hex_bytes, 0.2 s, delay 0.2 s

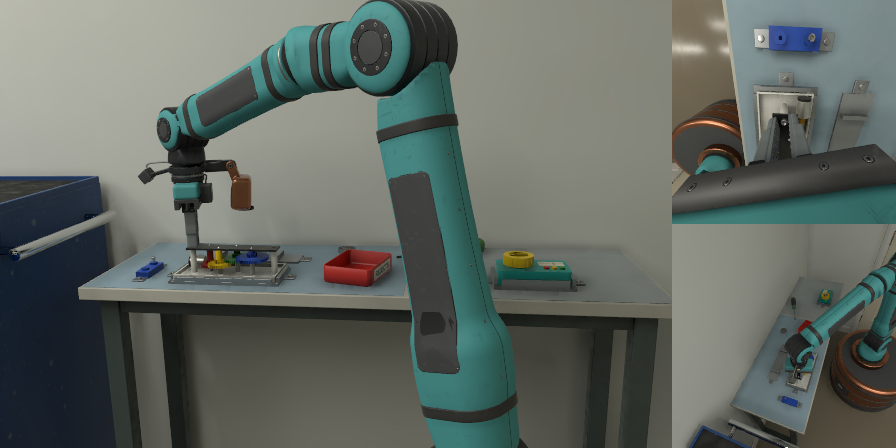R -295 303 1230, 1 100 0, -11 0 99, 15. Camera 379, -1 22 98, 100 2 0

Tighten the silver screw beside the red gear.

80A80380180D7EA302DD6
